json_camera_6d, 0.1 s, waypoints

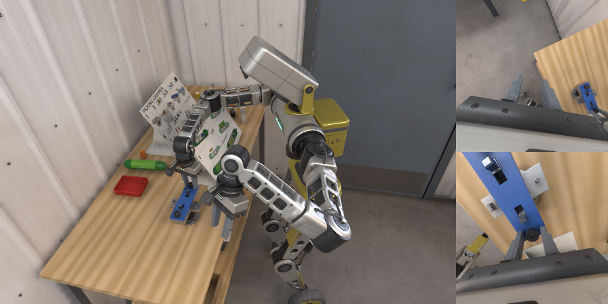R -153 133 1331, 8 76 64, -87 -25 41, 34. L -20 201 862, -18 87 45, -61 -46 64, 37. Base. Camera 1883, -7 -77 -63
{"right": {"position": [-0.153, 0.133, 1.331], "rotation": [-0.477, 0.595, -0.647, -0.875, -0.251, 0.414], "gripper": 0.034}, "left": {"position": [-0.020, 0.201, 0.862], "rotation": [-0.769, 0.161, -0.618, -0.613, -0.459, 0.643], "gripper": 0.037}, "base": [0.000, 0.000, 0.000]}

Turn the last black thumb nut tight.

{"right": {"position": [-0.152, 0.132, 1.331], "rotation": [-0.488, 0.591, -0.642, -0.869, -0.258, 0.423], "gripper": 0.000}, "left": {"position": [-0.020, 0.201, 0.862], "rotation": [-0.773, 0.166, -0.612, -0.609, -0.464, 0.643], "gripper": 0.037}, "base": [0.000, 0.000, 0.000]}
